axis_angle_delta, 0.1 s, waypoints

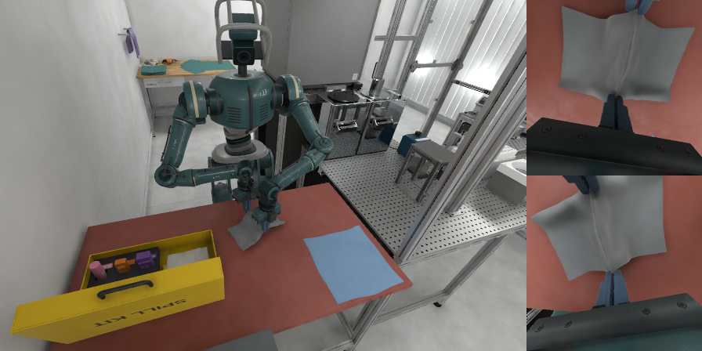R 317 -68 57, 8 1 -100, 29 -96 1, 3. L 444 -27 57, 0 -2 -100, -28 96 -2, 2. Base. Camera 1076 -289 843, -75 29 -60, 33 94 4

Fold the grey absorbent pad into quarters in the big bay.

right position: 0.1 0.0 1.0; rotation: -0.65 -0.13 0.75 0.8; gripper: 0.5
left position: 0.0 0.1 1.1; rotation: 0.03 0.05 1.00 0.6; gripper: 0.4
base: 0.0 0.0 0.0
